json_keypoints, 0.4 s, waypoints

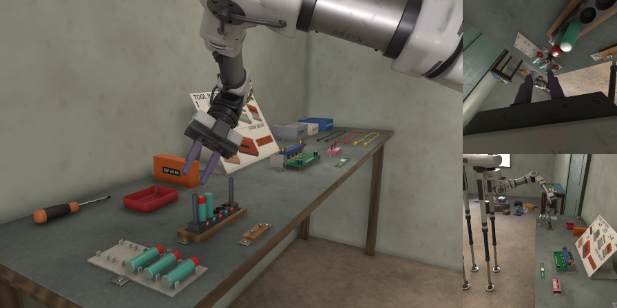R 740 -16 132, 0 71 -71, -64 -55 -54, 30. Base. Camera 320 520 323, 52 -83 -22, -85 -53 -1
{"arm": {"points": [740.3, -100.7, 217.4, 755.8, -2.4, 145.9, 724.1, -29.5, 119.0]}, "base": [0.0, 0.0, 0.000]}

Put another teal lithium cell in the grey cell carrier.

{"arm": {"points": [739.9, -53.1, 220.6, 737.6, 48.7, 152.4, 742.1, 13.5, 117.7]}, "base": [0.1, 0.0, 0.000]}
